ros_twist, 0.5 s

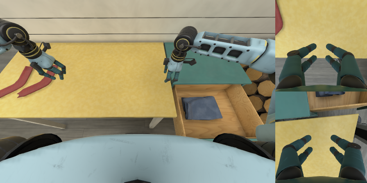R 456 -180 950, 0 0 -100, -100 8 0, 48, tips 19 -32 131, 19 32 131, -19 32 131, -19 -32 131. L 435 409 991, 0 0 -100, 0 -100 0, 23, tips 18 20 131, 19 -20 131, -19 -20 131, -19 20 131. Base. Head 0 62. Camera 118 -3 1402, 47 0 -88, 0 -100 0

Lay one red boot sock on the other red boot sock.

right_twist: {linear: {x: 0.000, y: 0.001, z: 0.000}, angular: {x: 0.00, y: 0.00, z: 0.00}}
right_gripper: {position: 0.048}
right_thumb: {thumb_x: 0.000, thumb_y: 0.000, thumb_z: 0.000}
right_index: {index_x: 0.000, index_y: 0.000, index_z: 0.000}
right_middle: {middle_x: 0.000, middle_y: 0.000, middle_z: 0.000}
right_ring: {ring_x: 0.000, ring_y: 0.000, ring_z: 0.000}
left_twist: {linear: {x: 0.000, y: 0.001, z: 0.000}, angular: {x: 0.00, y: 0.00, z: 0.00}}
left_gripper: {position: 0.023}
left_thumb: {thumb_x: 0.000, thumb_y: 0.000, thumb_z: 0.000}
left_index: {index_x: 0.000, index_y: 0.000, index_z: 0.000}
left_middle: {middle_x: 0.000, middle_y: 0.000, middle_z: 0.000}
left_ring: {ring_x: 0.000, ring_y: 0.000, ring_z: 0.000}
cmd_vel: {linear: {x: 0.018, y: 0.137}, angular: {z: 0.000}}
head: {pan: 0.00, tilt: 0.00}
